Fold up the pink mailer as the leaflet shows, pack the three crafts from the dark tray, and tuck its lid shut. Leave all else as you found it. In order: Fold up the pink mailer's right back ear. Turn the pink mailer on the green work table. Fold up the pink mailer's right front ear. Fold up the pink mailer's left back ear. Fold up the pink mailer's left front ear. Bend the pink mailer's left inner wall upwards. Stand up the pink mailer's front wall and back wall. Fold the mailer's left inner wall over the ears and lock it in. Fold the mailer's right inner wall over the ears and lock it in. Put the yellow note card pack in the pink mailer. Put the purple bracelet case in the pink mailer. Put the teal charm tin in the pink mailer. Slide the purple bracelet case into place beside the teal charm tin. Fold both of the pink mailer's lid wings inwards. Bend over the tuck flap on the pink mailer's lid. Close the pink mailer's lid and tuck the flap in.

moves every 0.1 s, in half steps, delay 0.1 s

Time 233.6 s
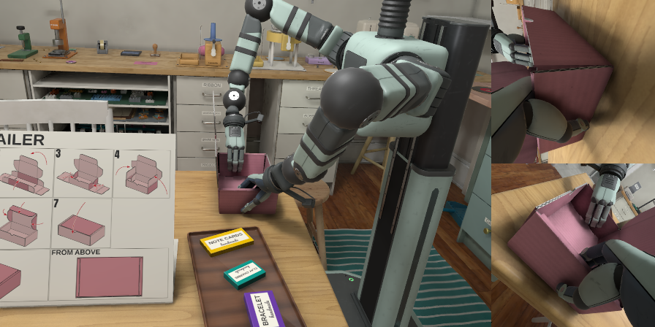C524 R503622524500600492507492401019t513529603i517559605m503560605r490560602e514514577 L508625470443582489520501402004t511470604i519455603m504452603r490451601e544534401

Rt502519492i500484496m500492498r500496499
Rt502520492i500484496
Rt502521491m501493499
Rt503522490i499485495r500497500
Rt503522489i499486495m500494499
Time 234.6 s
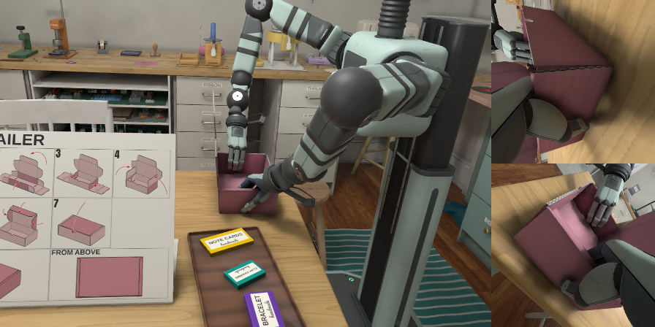C524 R503623526489599491509492401004t513535602i517551604m503552604r490553601e514514578 L508625470443582489520501402004t511470604i519455603m504452603r490451601e544534401

R510504497489496557500
R508504495489496557500
R506502497492498543500
R502500498496500522500
Rr500497499
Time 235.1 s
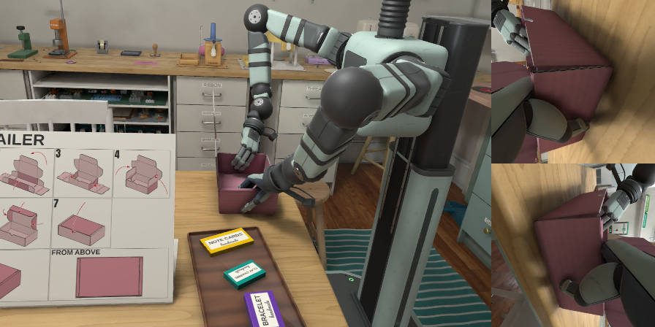C524 R504623526447583482516488402004t512535602i518550604m503552604r489552601e514525589 L508625470443582489520501402004t511470604i519455603m504452603r490451601e544534401

hold
R500500496
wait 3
R502510496t504520490i499487495m501496499
R502518498t503516493i499490497m501498500
R502524498t503513495i499493498m500499500r501498500
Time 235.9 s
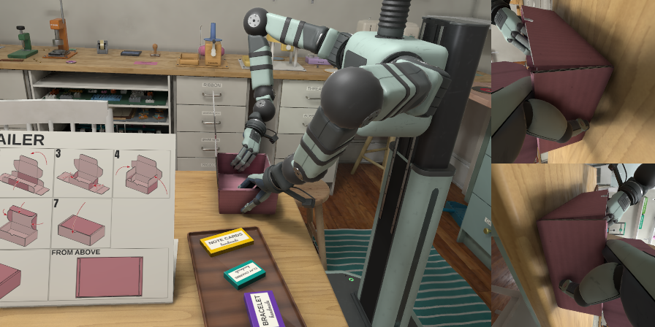C524 R504623525444581481516488402004t512534602i518550604m503551604r489552601e514527589 L508625470443582489520501402004t511470604i519455603m504452603r490451601e544534401

R502530498t502511496r501499500
Rt503510496i500494498
Rt503509497i500496499r500499500
Rt503508497
Ri500497499m501500500
